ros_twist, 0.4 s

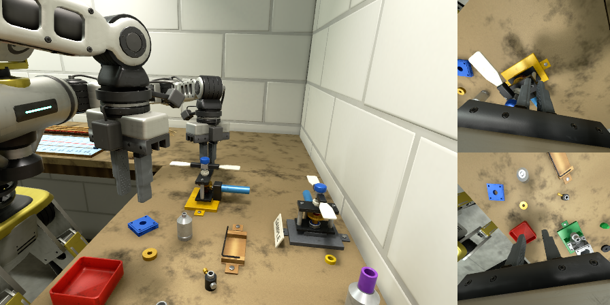R 393 -188 1021, 0 0 -100, 91 -41 0, 32. L 464 123 938, 0 -9 -100, 75 66 -6, 13. Base. Camera 553 -536 1210, -4 94 -33, 100 6 3

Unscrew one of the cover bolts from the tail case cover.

right_twist: {linear: {x: 0.000, y: 0.000, z: 0.000}, angular: {x: 0.00, y: 0.00, z: 0.00}}
right_gripper: {position: 0.032}
left_twist: {linear: {x: 0.000, y: 0.000, z: 0.000}, angular: {x: -0.02, y: -0.22, z: -2.24}}
left_gripper: {position: 0.012}
cmd_vel: {linear: {x: 0.000, y: 0.000}, angular: {z: 0.000}}
